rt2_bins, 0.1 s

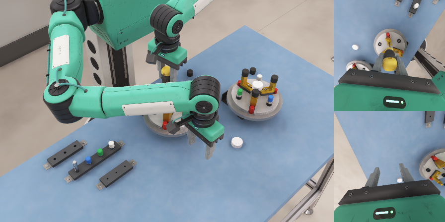R 695 -241 223, 0 0 -100, -100 0 0, 56. L 458 -154 267, 0 1 -100, -98 -19 0, 32. Base. Camera 1135 -741 1116, -50 43 -75, 66 75 0

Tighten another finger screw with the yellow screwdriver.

0 128 128 128 128 128 128 126 128 128 128 128 128 83 255 128 128 128
